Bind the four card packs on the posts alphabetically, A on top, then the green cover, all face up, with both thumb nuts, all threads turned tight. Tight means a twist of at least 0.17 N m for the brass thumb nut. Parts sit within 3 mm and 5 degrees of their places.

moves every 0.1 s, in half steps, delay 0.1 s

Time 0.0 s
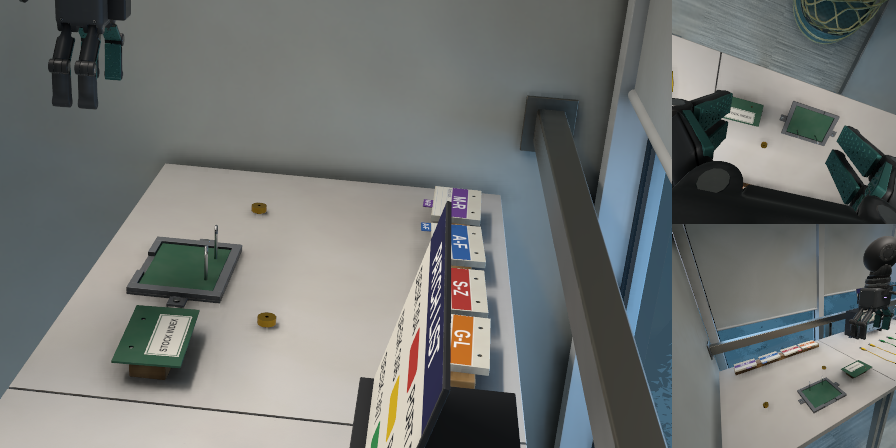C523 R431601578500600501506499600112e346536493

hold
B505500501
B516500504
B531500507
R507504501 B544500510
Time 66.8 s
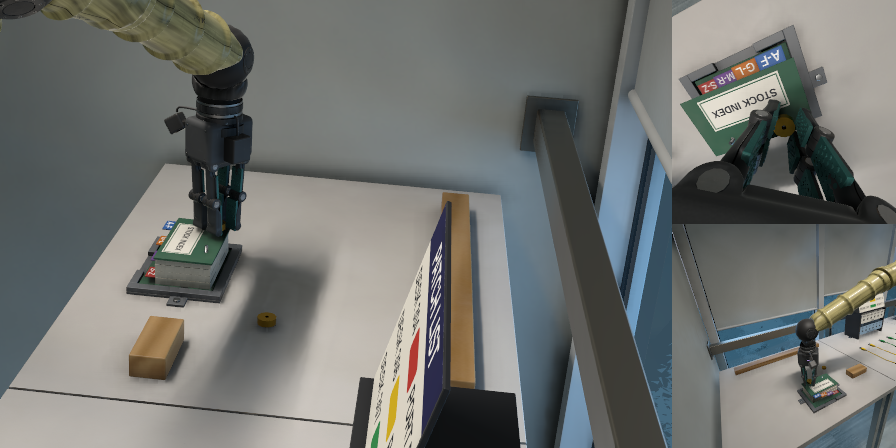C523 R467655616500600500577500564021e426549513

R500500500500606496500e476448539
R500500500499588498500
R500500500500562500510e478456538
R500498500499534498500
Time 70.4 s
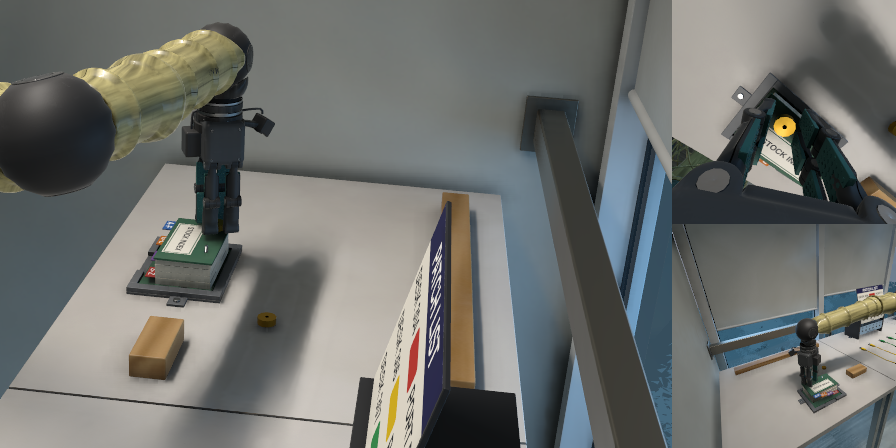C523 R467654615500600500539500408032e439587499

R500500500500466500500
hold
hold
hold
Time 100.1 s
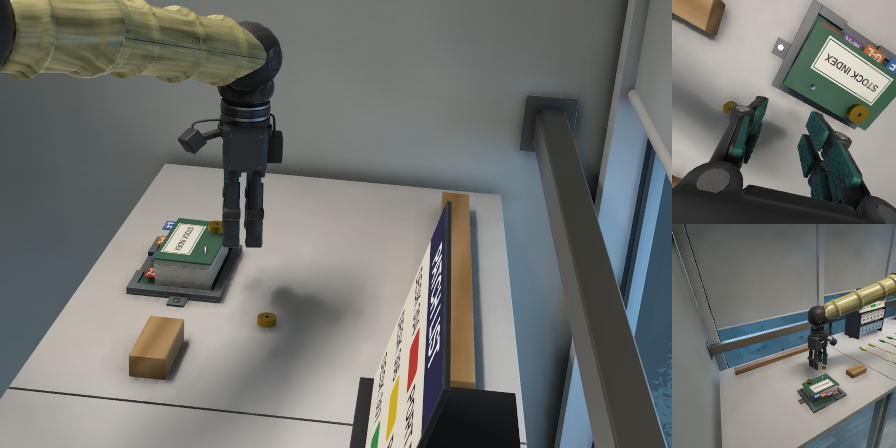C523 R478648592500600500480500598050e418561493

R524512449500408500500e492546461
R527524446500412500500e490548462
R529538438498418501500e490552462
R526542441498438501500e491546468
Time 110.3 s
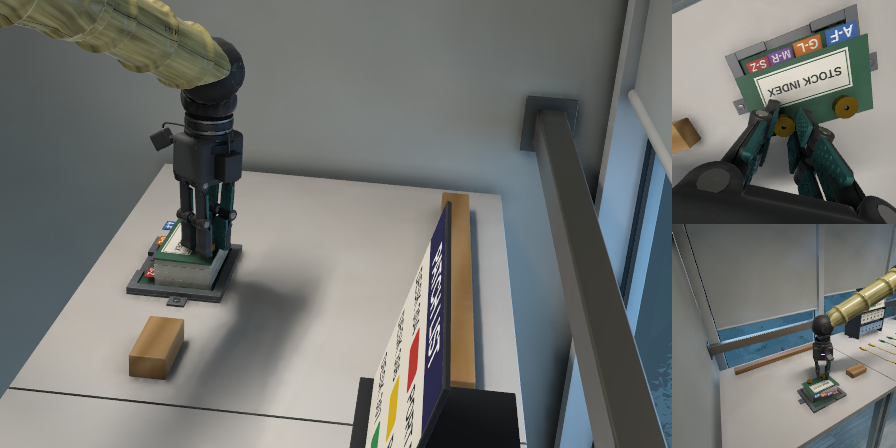C523 R465655598499600500574500568022e414547502

R500500500499606498500e479448544
R500500500497588499500e483456539
R500500500497564499510
R500500500499534498509
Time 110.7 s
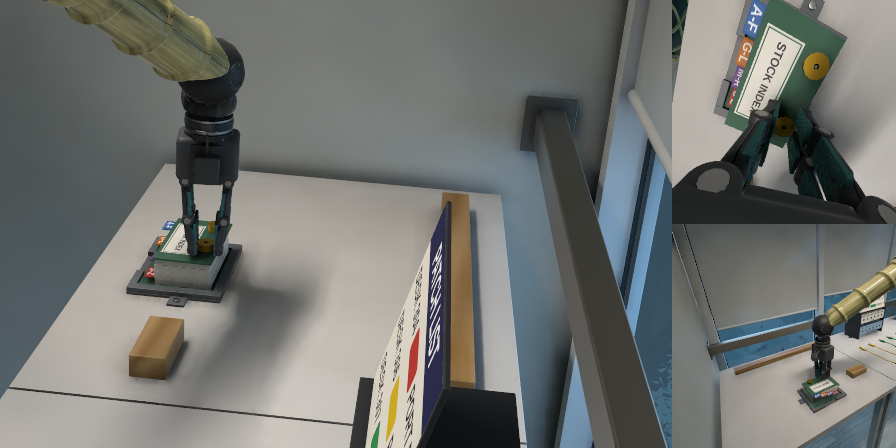C523 R465655598499600500600501498022e410537510

hold
hold
R500498500500496500500
R499498503500476500500e506514487
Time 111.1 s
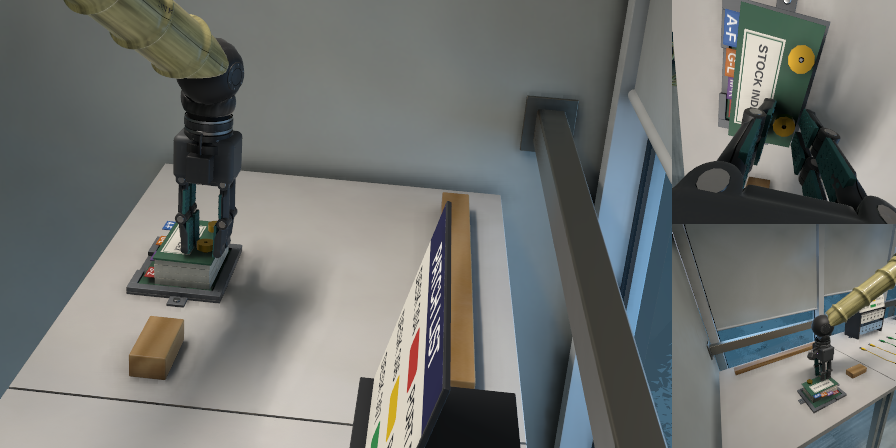C523 R465655598500600500598500483031e409534513

R499500503500452500500
R500502500500422500500e516540463
R500500500498400501500e522554453
R500500500499392503500
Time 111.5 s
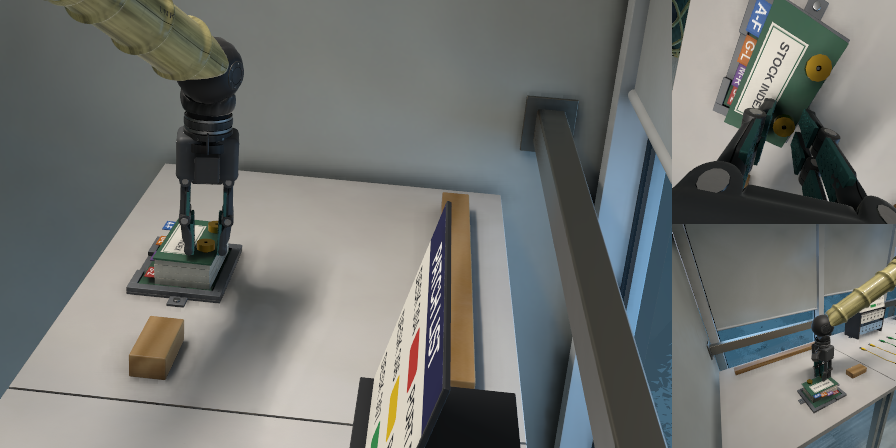C523 R465655598500600500598500518031e411539508

R500500500501390502500e519552461
R500500500501392502500e517550465
R500500500501394502500e515548471
R499502503500396500500e516544475
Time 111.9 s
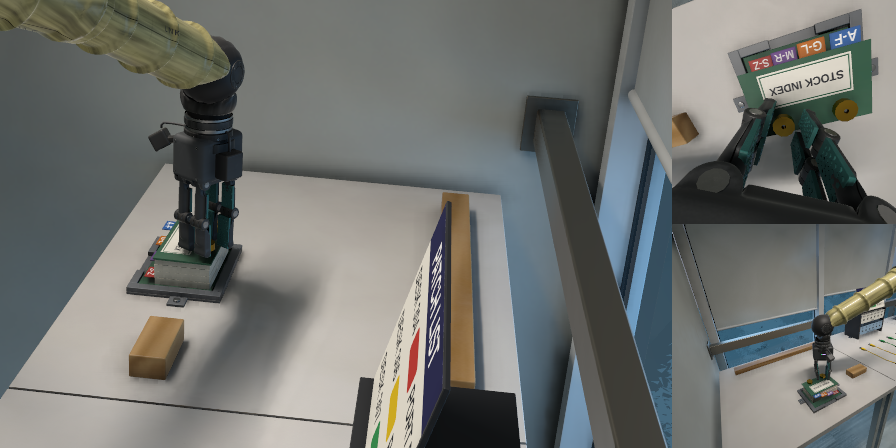C523 R465655598500600500553500584031e415550499

R499500503500394500500
R500500500499394503500e513538479
R500500500499394503500
R500500500500396500500e511538482
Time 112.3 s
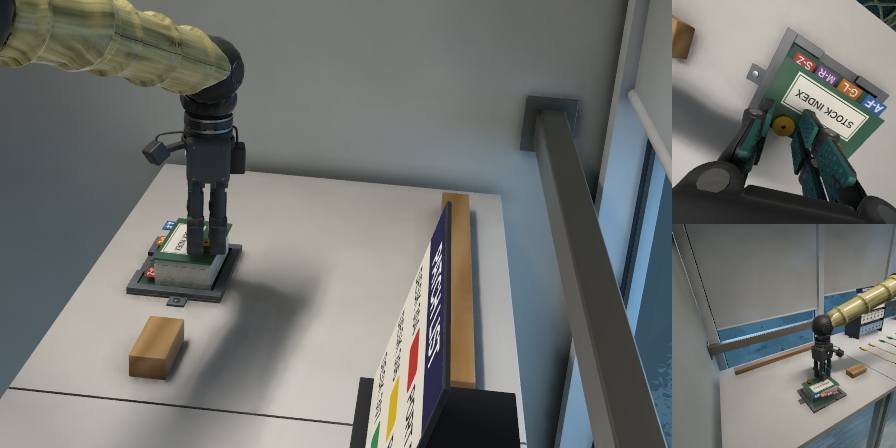C523 R465655598499600500477500597031e419559494

R498500501500396500500
R498500501501394502500e512536484
R501500502501394502500
R501500502501394502500e509532488
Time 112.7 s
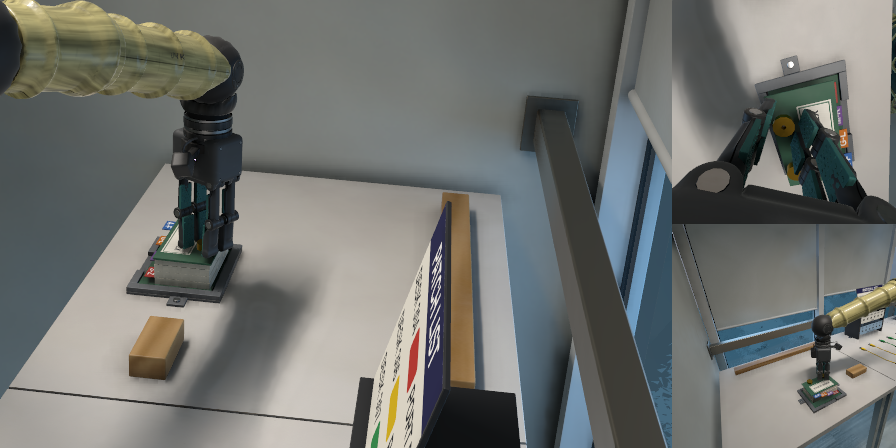C523 R465655598500600500414500552031e421567491

R498500501500394500500e510534490
R500500500500394500500
R500500500498394501500e508528491
R499500503501396502500
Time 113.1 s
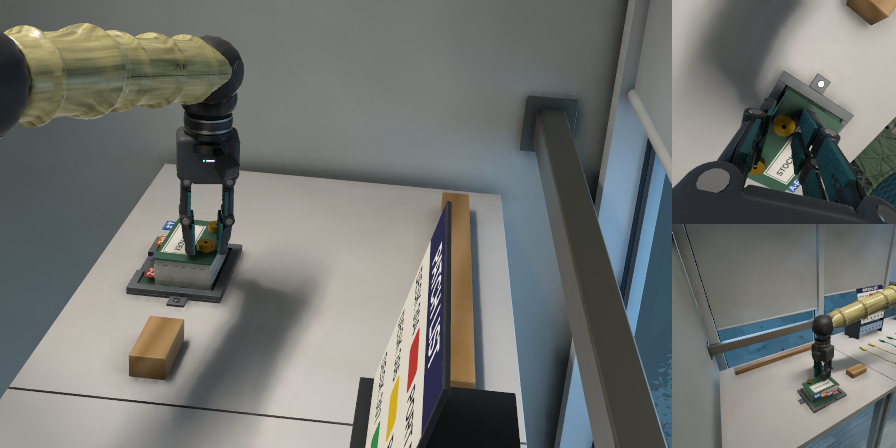C523 R465655598500600500403500474031e423573488

R500502500501396502500e507528492
R500498500500394500500
R499500503500394500500e509526495
R499500503499394503500
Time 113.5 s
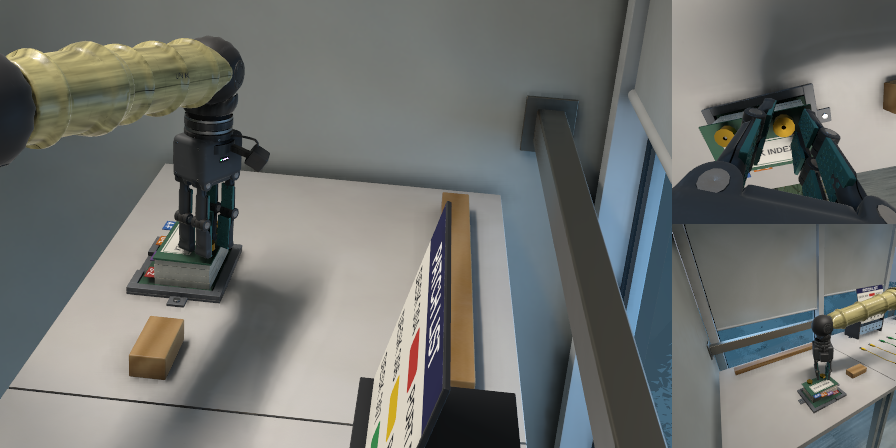C523 R465655598500600500450500413031e424579487

R500500500499394503500e508526493
R500498500500398500500
R500500500500416500500e504520495
R500500500501438502486
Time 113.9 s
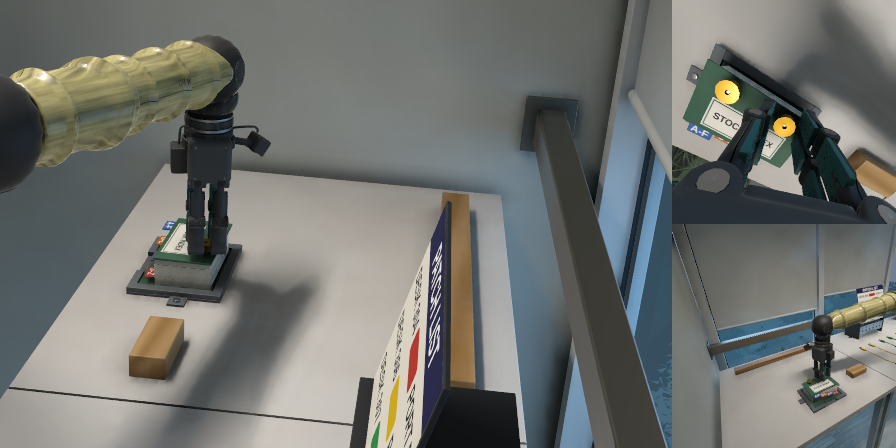C523 R465655598500600500527500404031e426584485

R498500501501466502500
hold
hold
hold
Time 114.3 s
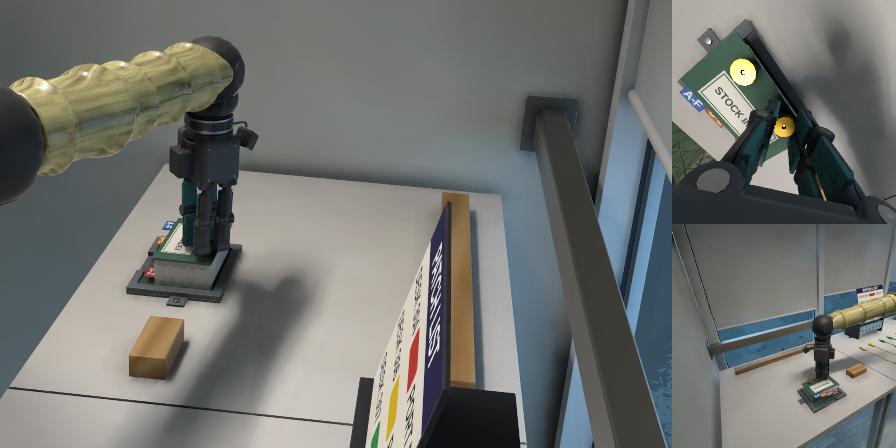C523 R465655598500600500554500416022e426586485

hold
R501500502499524498500
R501500502499552498500e499492503
R500500500499576498500
R500500500499594498500e496480505
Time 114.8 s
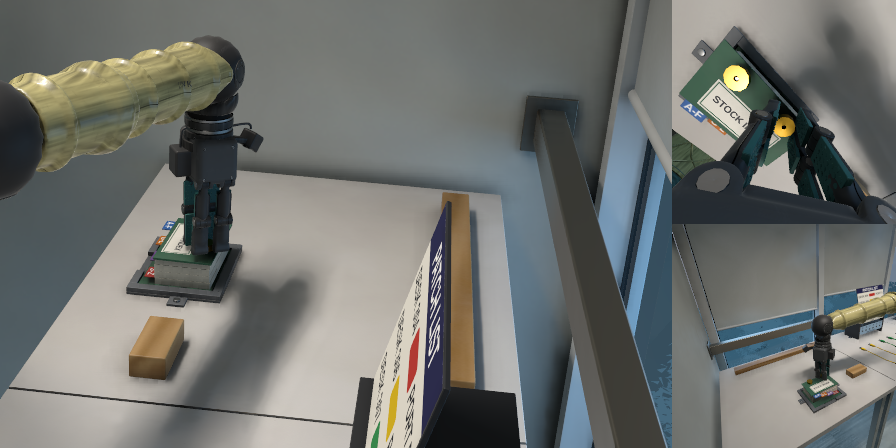C523 R465655598500600500537500407022e426585485

R498500501499604498500
R498500501499606498500e494476506
R498498501499606498500
R500498500499604498500e493474508
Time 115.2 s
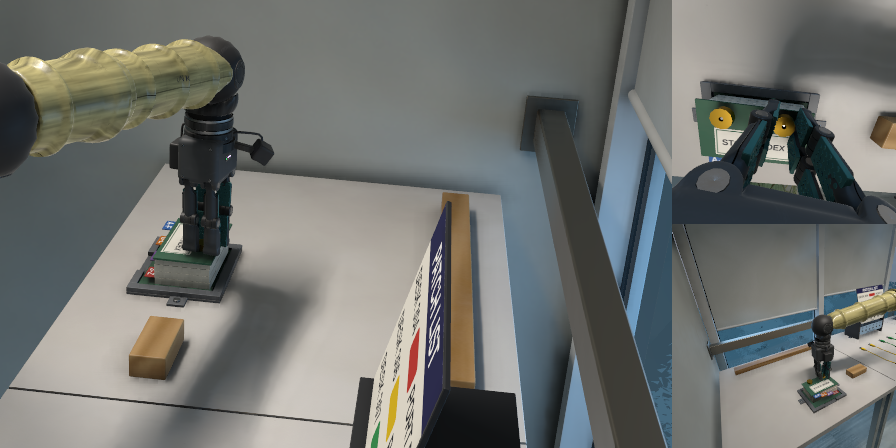C523 R465655598500600500463500407022e424580486

R500498500499604498500e494480506
R500498500499606498500
R500498500499606498500e494470513
R501498502499606498500
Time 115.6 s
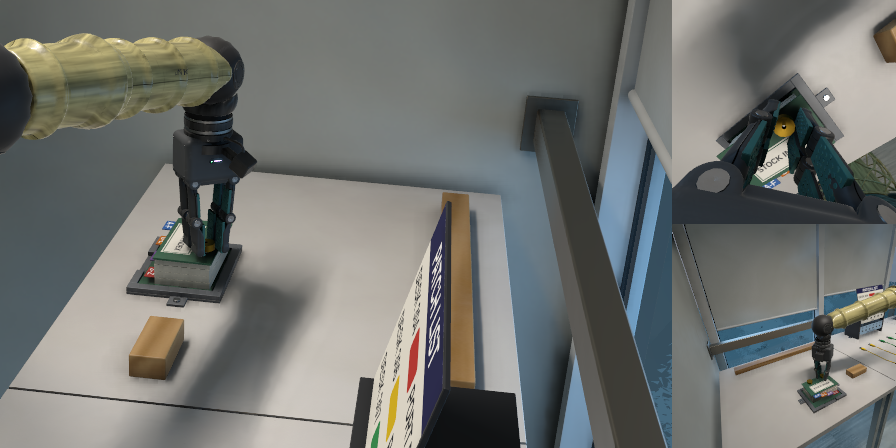C523 R465655598500600500408500461021e423575488

R501498502499606498500e493472511
R498498501499606498500
R498498501499604498500e491470512
R500498500499606498500
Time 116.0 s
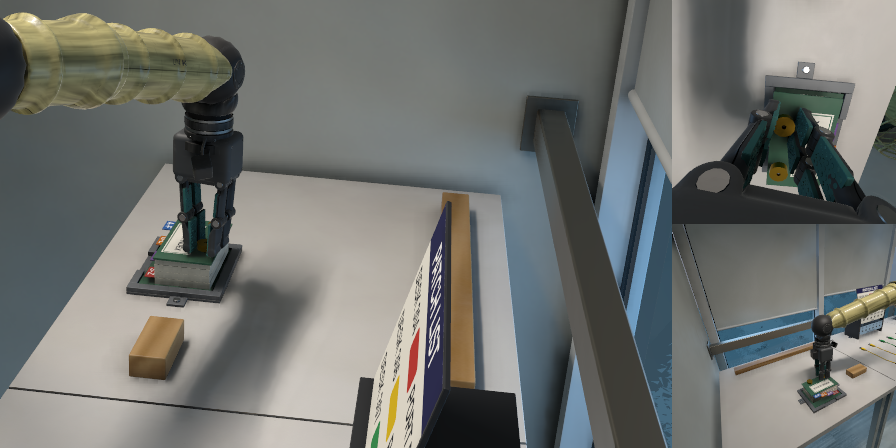C523 R465655598500600500408500539021e421568490

R500498500499606498500e489466513
R500498500499606498500
R500498500498604497500e489464518
R500498500498604497500
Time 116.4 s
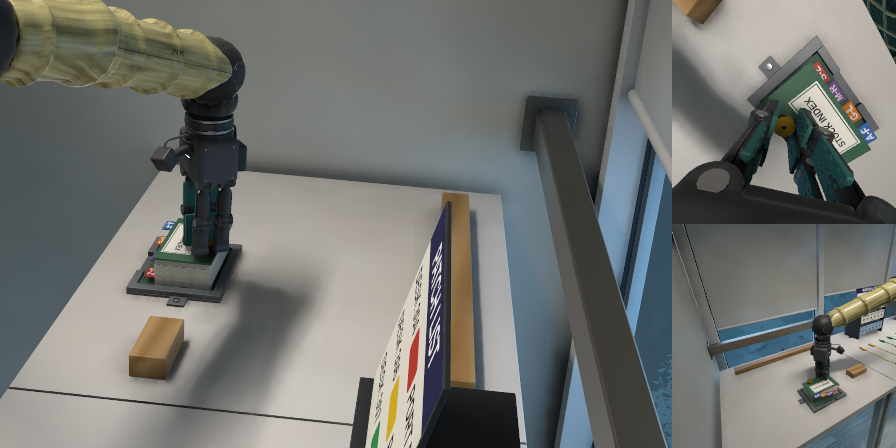C523 R465655598499600500464499593021e419561493

R500498500499606498500e487460521
R500498500499606498500e489460525
R500498500499606498500e485456527
R500498500499608498500e484452532
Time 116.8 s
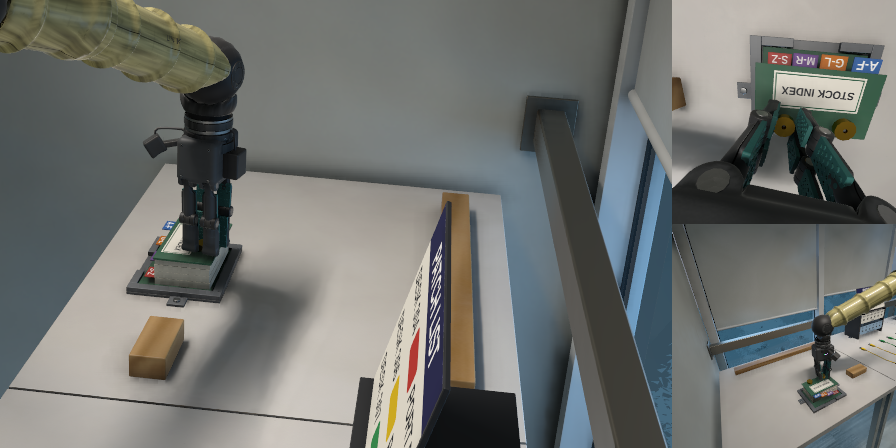C523 R465655598500600500541500591021e416553497

R500498500499610498500e483450535
R500498500499610498500e481448539
R500498500499606498500e481448543
R500498500499586498500
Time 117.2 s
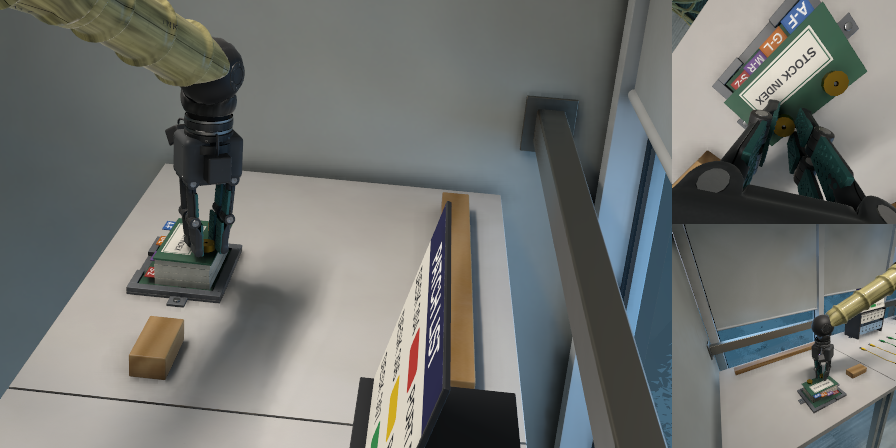C523 R465655598500600500595500532021e413543505

R500498500499562498510e487466530
R500498500499534498500
hold
hold
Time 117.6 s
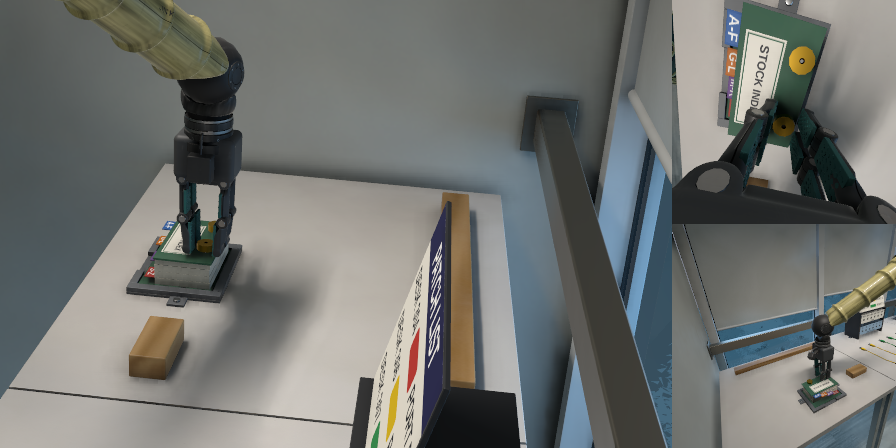C523 R465655598500600500599500483032e410536511

R498500501498496501500
R498500501498478501500e506514490
R500500500500452500500
R500500500500422500500e514540464
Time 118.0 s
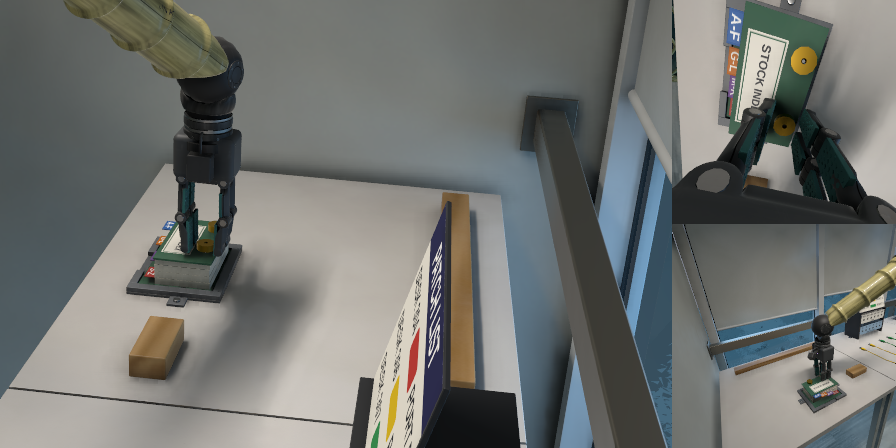C523 R465655598500600499599500490032e410536510

R500498500500400500500e520550459
R501500502501392502500e521554460
R501502502499390503500e520552463
R500502500498392501500
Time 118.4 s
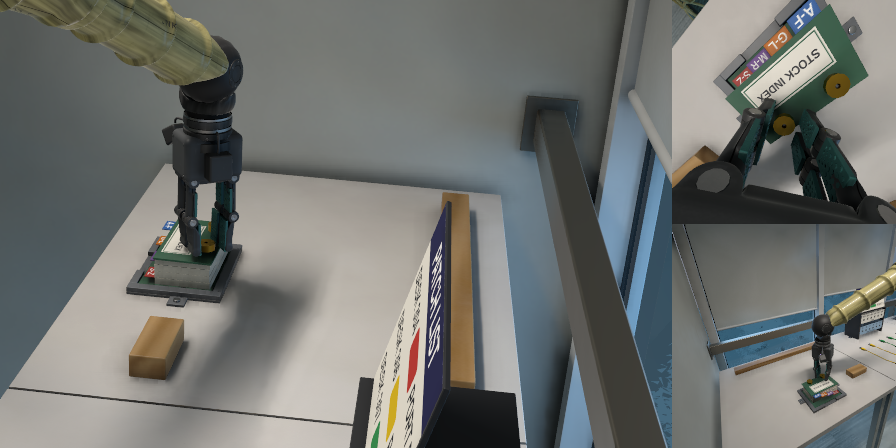C523 R465655598500600500583500555032e414546502

R500500500500394500500e513542474
R499498503501394502500e515546473
R499500503499394503500e517544477
R500500500499394503500
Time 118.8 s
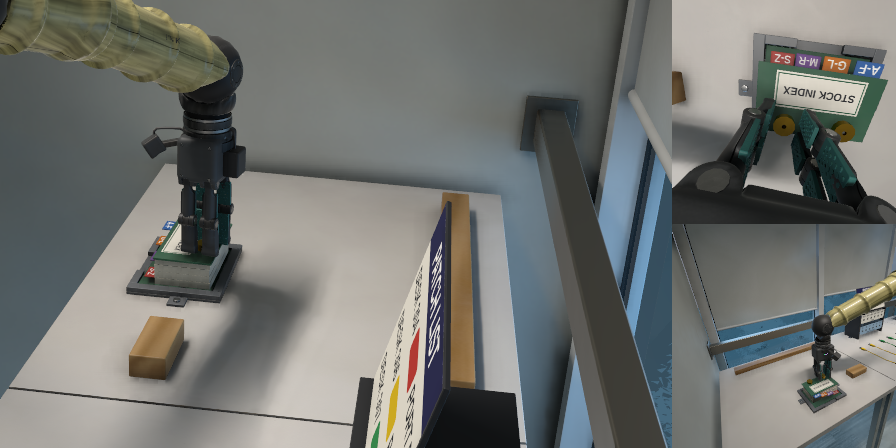C523 R465655598500600500517500598032e417556496

R500500500500394500500e511536482
R498500501500396500500
R500502500499396503500e513536486
R499500503499396503500
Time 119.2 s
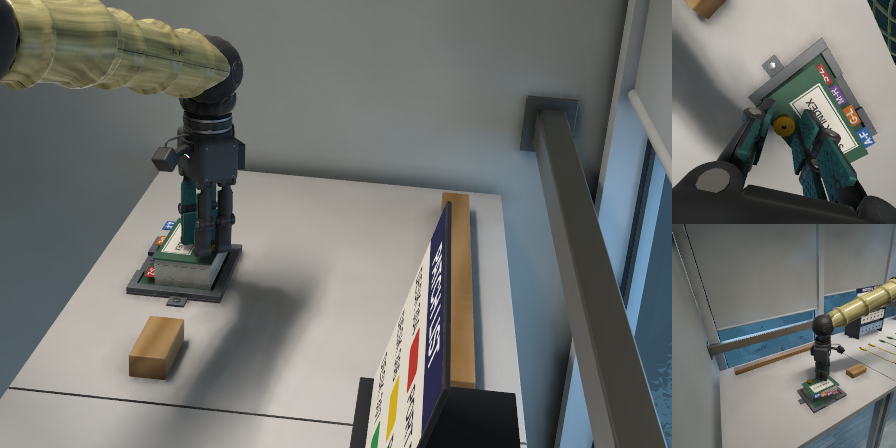C523 R465655598500600500441500581032e420564492

R501500502501396502500e508532486
R500500500500394500500e508532486
R500500500500394500500
R499500503501394502500e508528491
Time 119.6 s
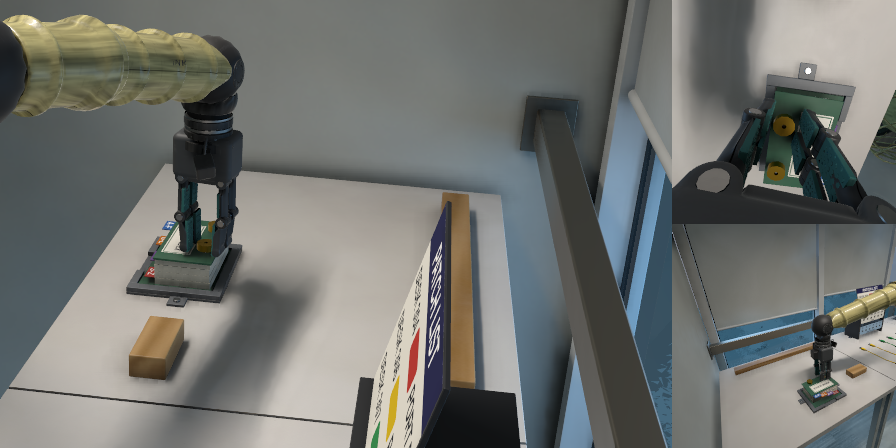C523 R465655598500600500401500515032e422571489

R498500501499394503500e511532491
R500500500498394501500
R500500500500396500500e506524494
R499500503501396502500
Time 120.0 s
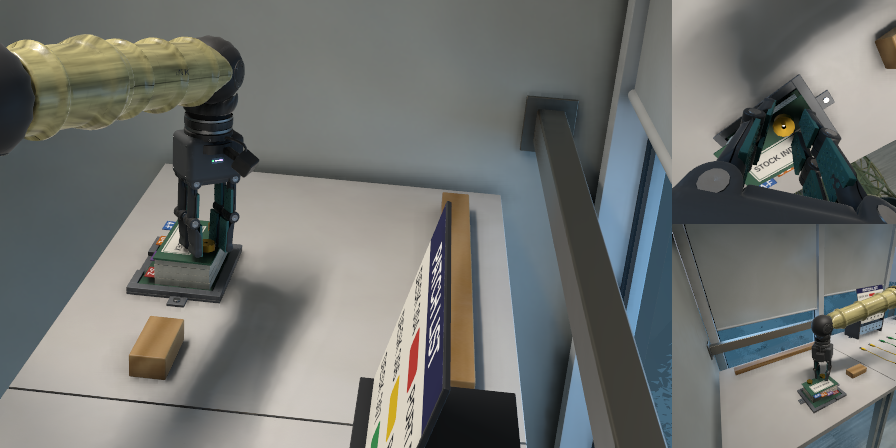C523 R465655598500600499421500439032e424577487

R500500500501394502500e507530492
R500500500500394500500
R498500501500394500500e507524496
R499500503498398501500
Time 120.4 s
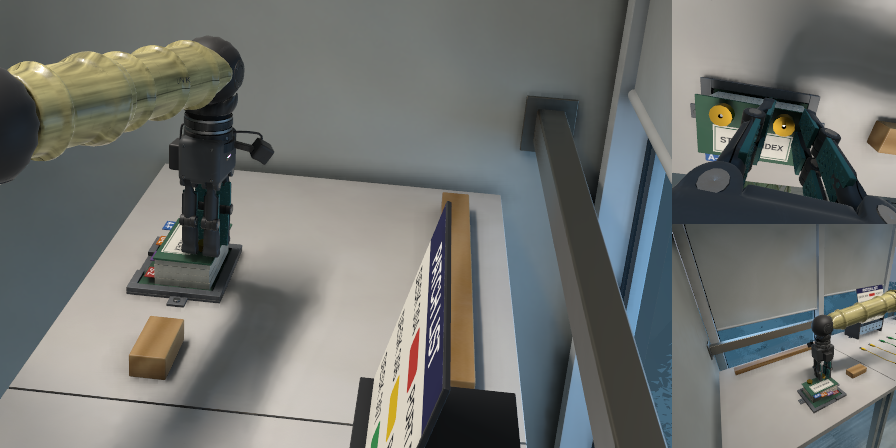C523 R465655598500600500488500401032e425582486

R500502500499416503500e506518499
R500500500501440502485
R500500500500466500500
hold
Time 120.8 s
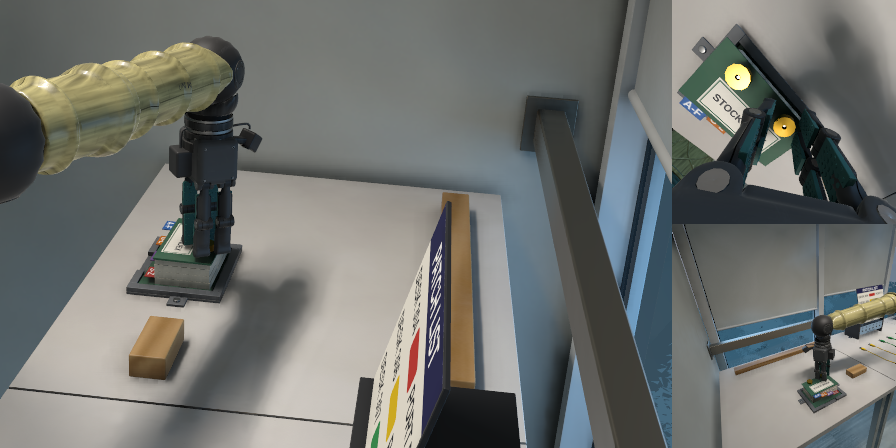C523 R465655598500600500549500413031e426586485

hold
hold
hold
R498498501500524500500e499500498
R498498501500550500500
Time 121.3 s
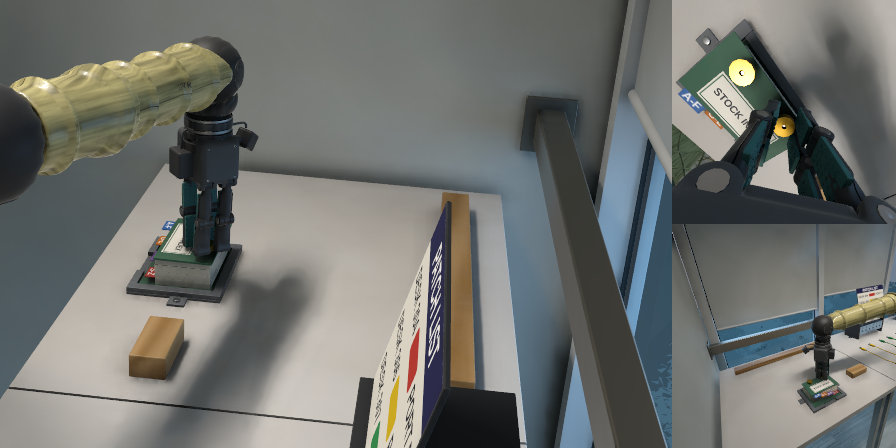C523 R465655598500600500553500415021e426586485

R500498500502576499500e494486501
R501498502501596497500
R501498502499604498500e497480506
R500498500499604498500
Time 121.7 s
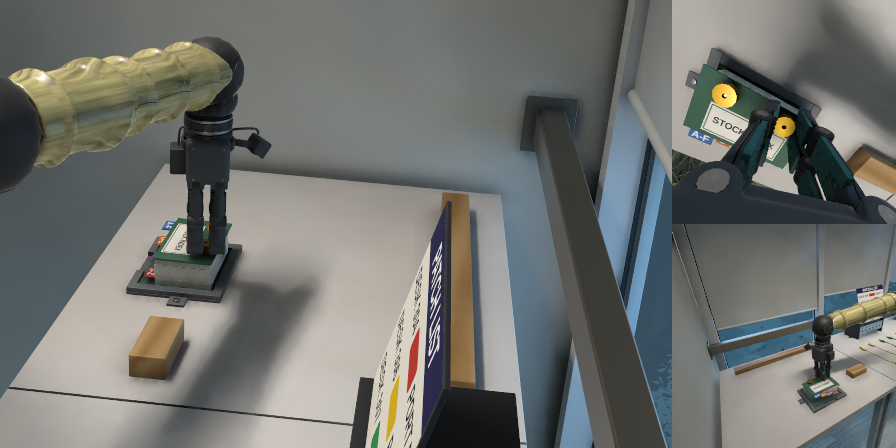C523 R465655598500600500502500400021e425583486

R500498500501606497500e493480504
R498498501499606498500
R498498501500604500500e492474507
R498498501499604498500
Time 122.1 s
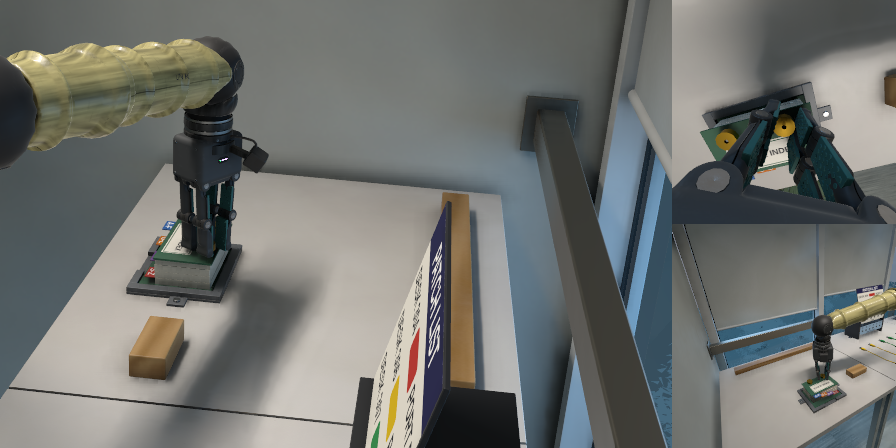C523 R465655598500600500430500429021e424578487

R500498500499606498500e493474508
R500498500501606497500
R500498500501606497500e492474509
R500498500499604498500
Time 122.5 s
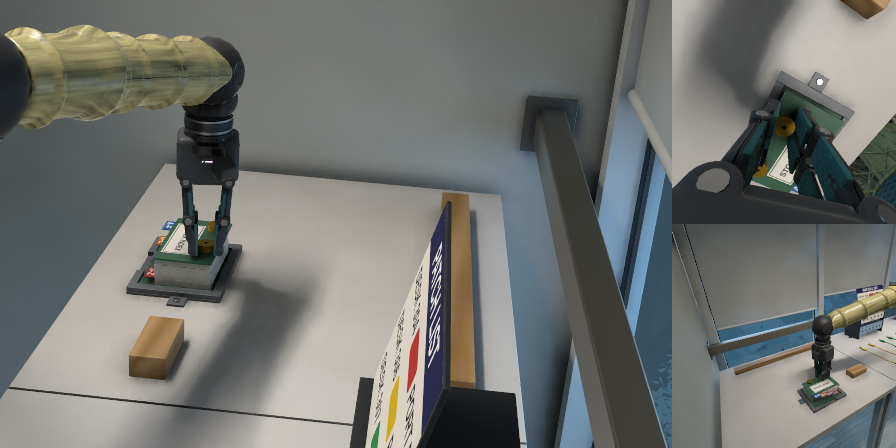C523 R465655598500600500400500500021e422572489

R500498500499604498500e491470512
R500498500499606498500
R500498500499606498500e490466515
R498498501499606498500
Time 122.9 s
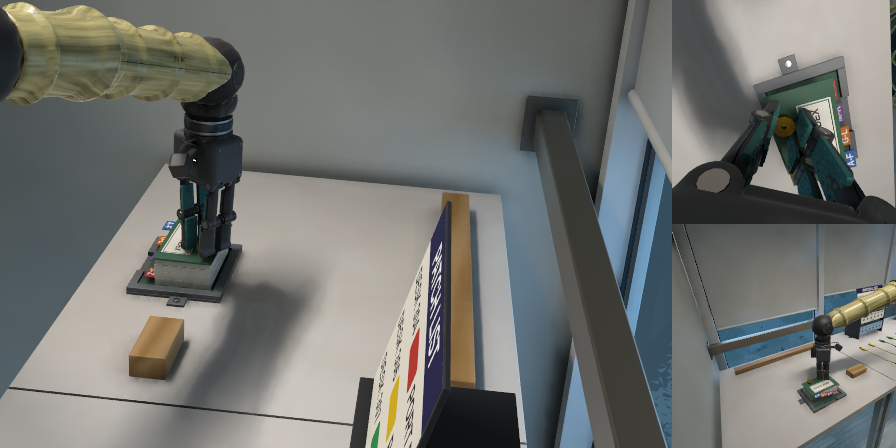C523 R465655598500600500430499572021e420566491

R500498500499604498500e489464518
R500498500499606498500e489466518
R500498500499606498500
R500498500499606498500e488458523
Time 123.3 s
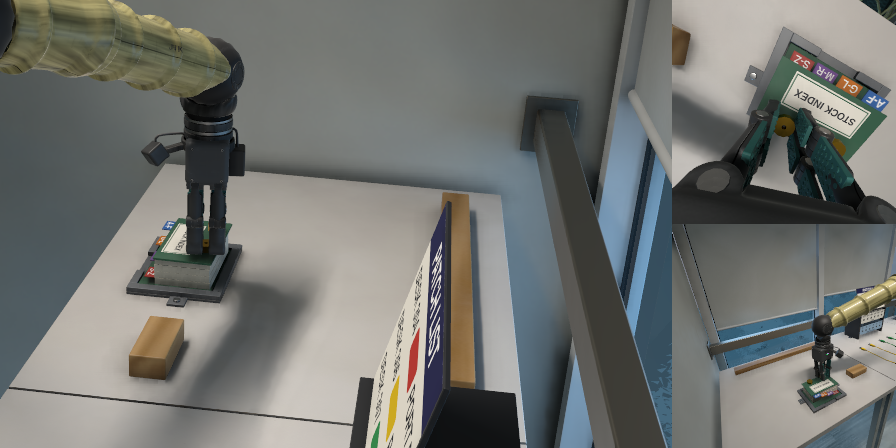C523 R465655598500600500503500600021e418558494

R500498500499604498500
R500498500499606498500e485456529
R500498500499608498500e484454532
R500498500499612498500e481450536
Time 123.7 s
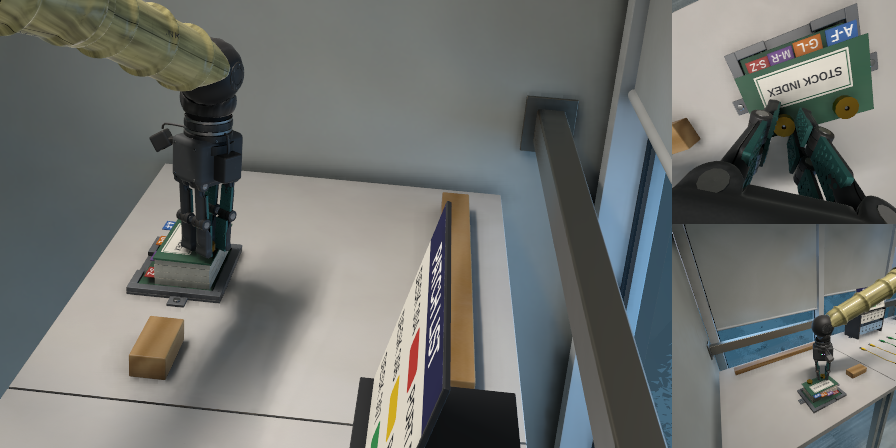C523 R465655598500600500573500568021e415549500

R500496500499608498500
R500496500499588498500e481456536
R500496500499562498510
R500498500500532500500
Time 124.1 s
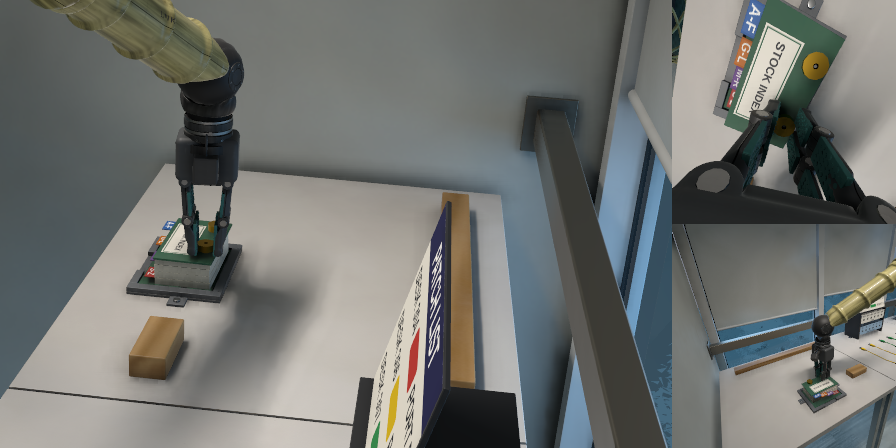C523 R465655598500600500600500497021e411539508

R498498501500512500500
hold
R500500500500496500500
R500500500500476500500e506514487
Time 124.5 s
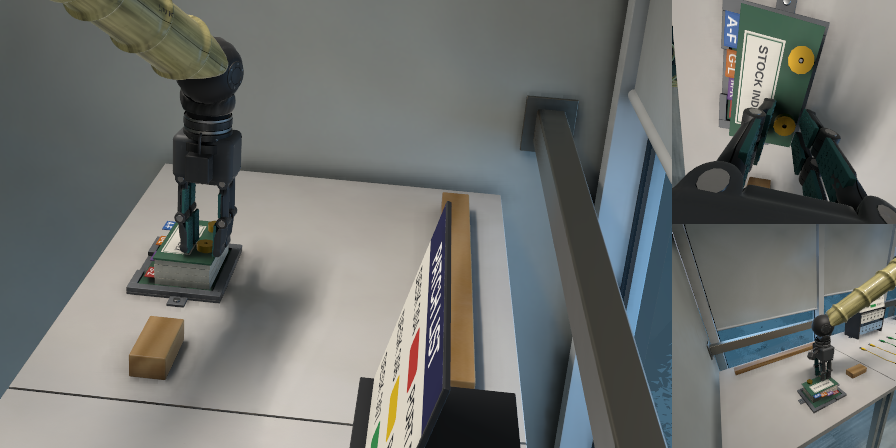C523 R465655598500600500598500482031e410536510

R501500502500452500500e512526477
R501500502500422500500e516540468
R500500500498400501500e518548462
R500500500498392501500e519552461
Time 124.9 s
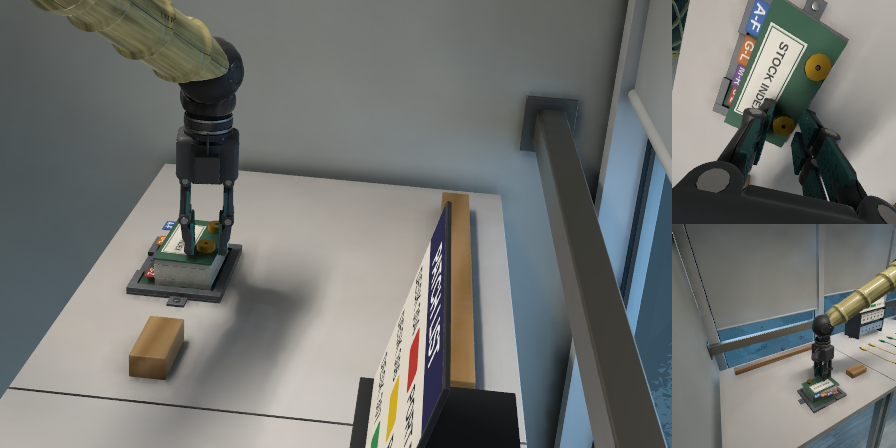C523 R465655598500600500598500518031e412542505

R500502500501390502500
R498502501501392502500e517546470
R498500501500394500500e516546472
R500500500498396501500
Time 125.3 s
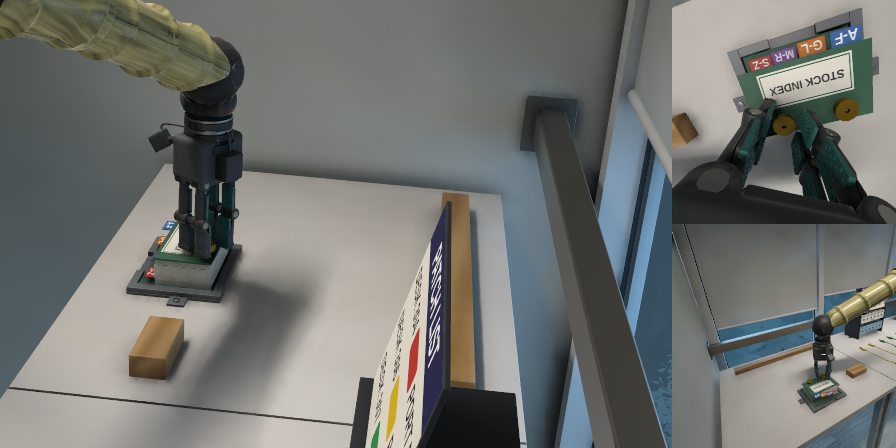C523 R465655598500600500554500584031e416552498

R500500500498396501500e512540481
R499500503501394502500
R500500500501394502500e511538482
R500500500500394500500e512536484
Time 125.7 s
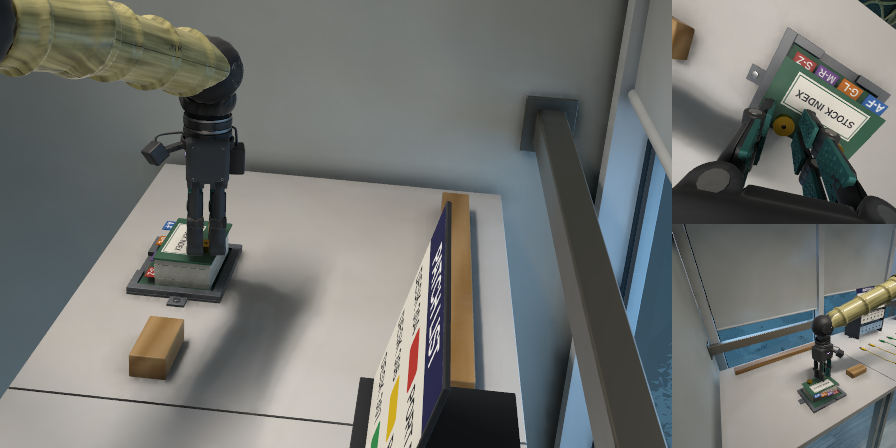C523 R465655598500600500478500597031e419561493

R499500503498396501500e513534486
R499500503498394501500
R500500500501394502500e509532488
R500500500501396502500
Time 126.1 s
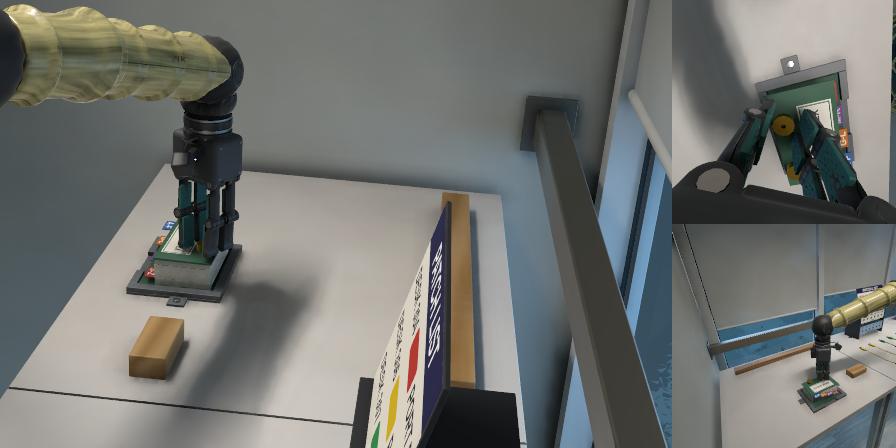C523 R465655598500600500414500552031e421568490

R500502500500396500500e508530491
R499500503500394500500
R498500501498394501500e508530491
R500500500498394501500
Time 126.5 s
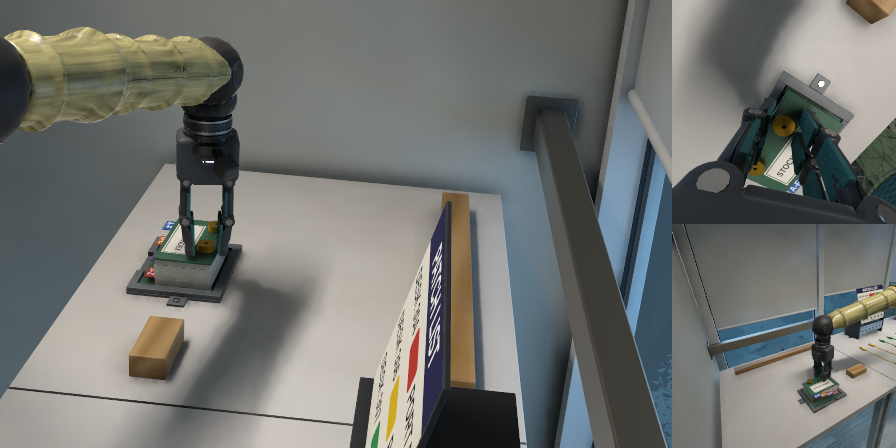C523 R465655598500600500403500475031e423574488

R500500500499394503500e508526493
R499500503501396502500
R500500500501396502500e507526492
R500500500500396500500
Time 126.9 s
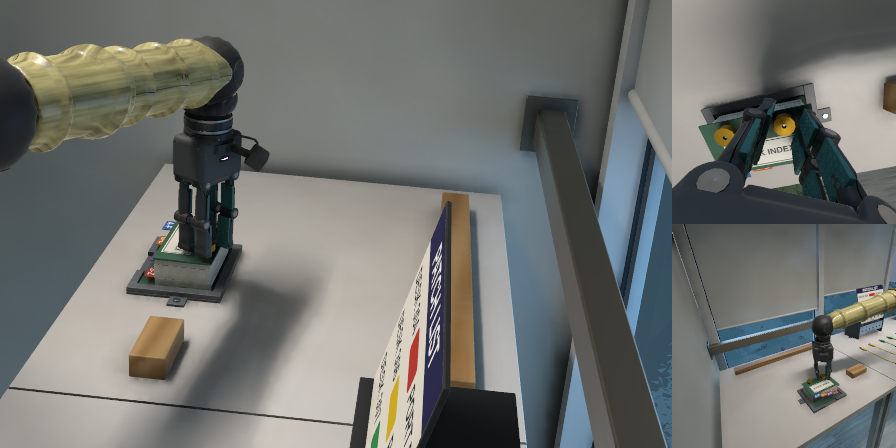C523 R465655598500600500450500413031e424580486

R501500502500394500500e506524494
R499500503498398501500
R500500500499416503500e506518499
R500500500501438502486
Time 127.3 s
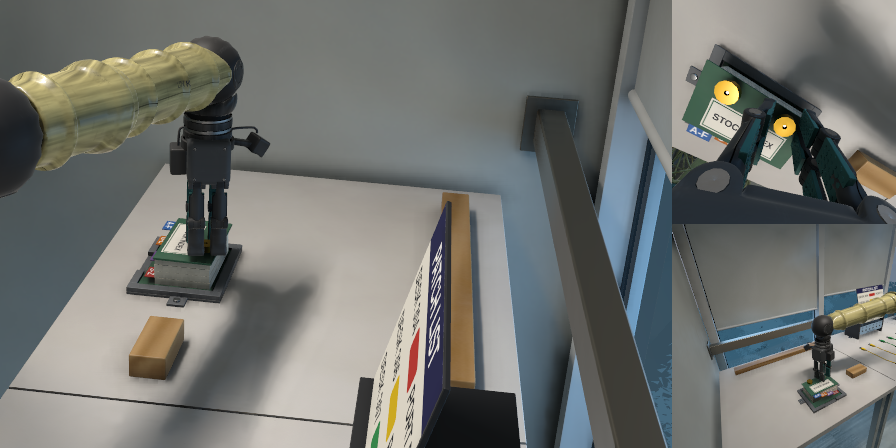C523 R465655598500600500526500404031e426585485

R500500500500466500500
hold
hold
R498498501
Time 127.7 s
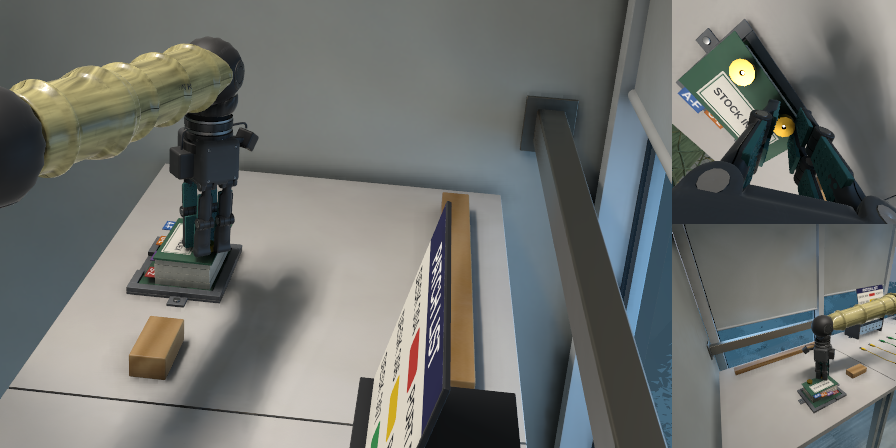C523 R465655598500600500554500416021e426586485

hold
hold
R500498500500524500500
R500498500500550500500e497494499
R498498501500576500500
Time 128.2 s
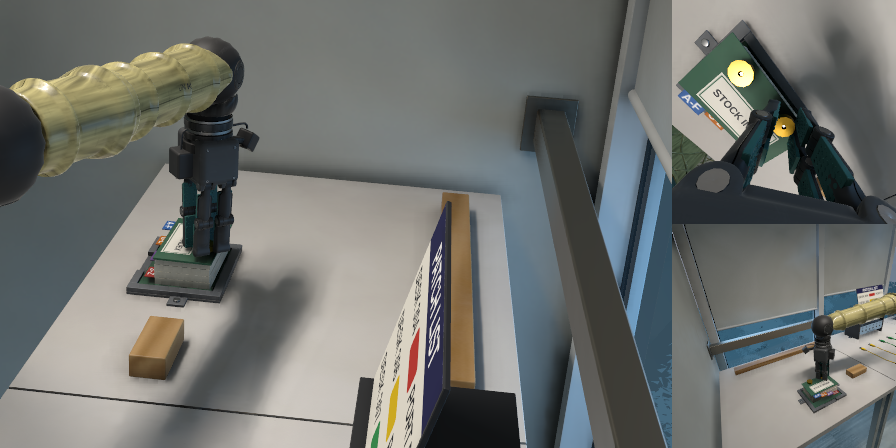C523 R465655598500600500547500412021e426586485

R498498501501594497500e495484503
R499498503501604497500
R500498500500606500500e494478506
R500498500500606500500
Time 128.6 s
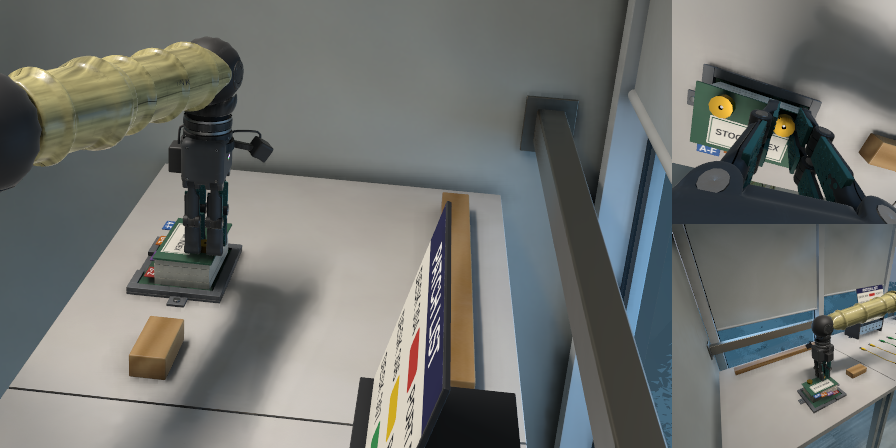C523 R465655598500600500493500400021e425582486

R500498500499604498500e494478506
R500498500499604498500
R501498502499606498500e494476506
R501498502499606498500
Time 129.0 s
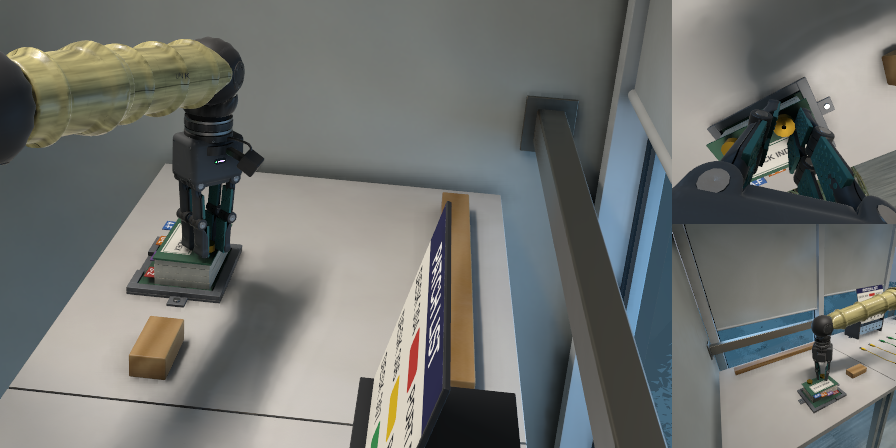C523 R465655598500600500418500443021e424577487

R500498500501606497500e491472508
R498498501501606497500
R498498501499606498500e492472509
R500498500499604498500
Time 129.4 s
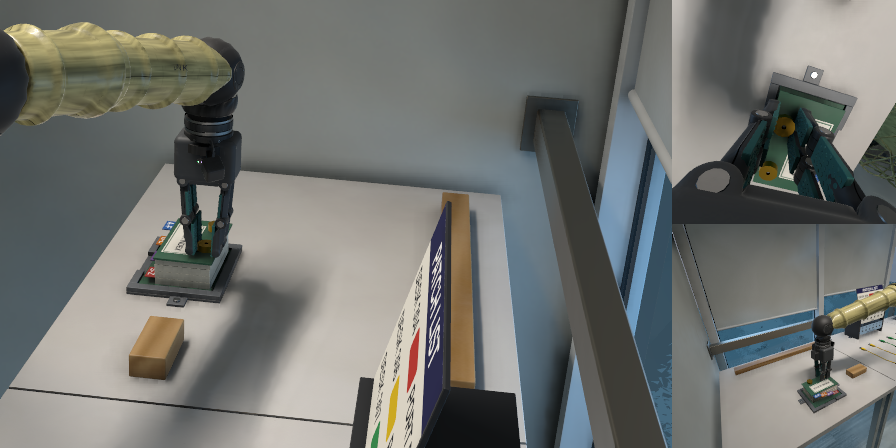C523 R465655598500600500402500520021e422571489

R500498500499604498500e491470512
R500498500499606498500
R500498500499606498500e490466515
R500498500499606498500
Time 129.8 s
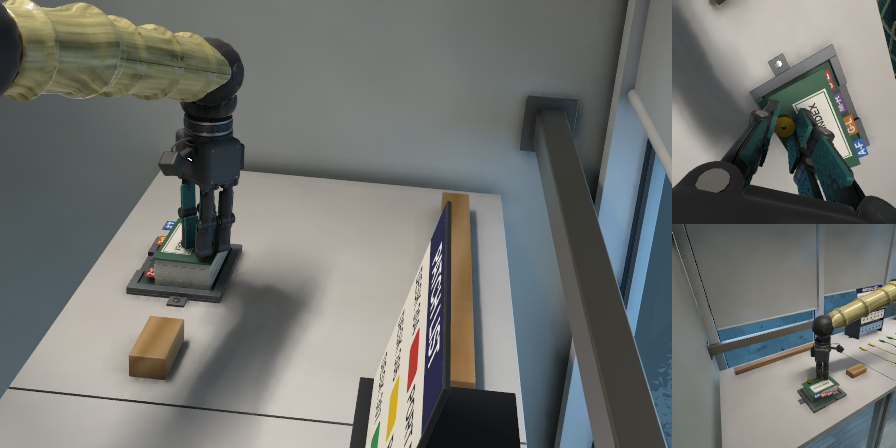C523 R465655598500600500437500578021e420565491

R500498500499604498500e489464518
R500498500499606498500
R500498500500606500500e487460521
R500498500499606498500e488460523
